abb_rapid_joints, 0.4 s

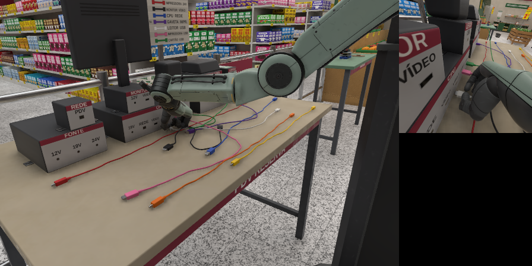R joints 76 40 47 -46 -76 123, 106 -730 10, -3 -47 -88, -100 2 2, 0, tips 22 44 128, 24 69 130, 8 52 90, -13 48 80. Torso joints 653. Base. Camera 760 -28 365, -71 -60 -37, -64 77 -3
MoveAbsJ [75.7,39.8,46.5,-45.6,-76.0,122.5], vmax, fine, tool0;
g_MoveTo 0.0;
Set_thumb [22.4,44.1,128.2];
Set_index [24.4,68.9,130.3];
Set_middle [7.8,52.3,89.8];
Set_ring [-13.5,48.4,79.7];
Set_torso [653.2];
Set_base [0.0,0.0,0.0];

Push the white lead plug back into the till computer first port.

MoveAbsJ [75.6,40.3,44.0,-45.9,-74.7,124.0], vmax, fine, tool0;
Set_thumb [22.4,43.8,128.3];
Set_index [24.3,68.6,130.4];
Set_middle [8.0,52.2,89.5];
Set_ring [-13.5,48.4,79.4];
